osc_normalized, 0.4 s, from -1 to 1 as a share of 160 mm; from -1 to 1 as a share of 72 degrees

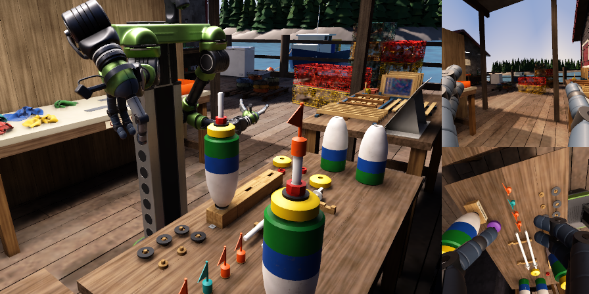R 627 -696 513, 3 16 -99, -99 15 -1, 46, tips 0 -32 146, 12 31 146, -12 32 147. L 178 438 312, -39 84 38, 88 46 -12, 126, tips 0 75 145, 12 -74 147, -12 -74 147. Base. Camera 1204 -1108 726, -60 73 -34, 78 63 -1

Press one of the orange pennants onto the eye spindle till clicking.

[-0.001, 0.000, 0.003, 0.000, 0.000, 0.000, 0.27, 0.000, 0.000, 0.000, 0.000, 0.000, 0.000, 0.000, 0.000, 0.000, 0.000, 0.000, 0.000, 0.000, 0.000, 0.000, -1.00, 0.000, 0.000, 0.000, 0.000, 0.000, 0.000, 0.000, 0.000, 0.000, 0.029, -0.224, -0.001]
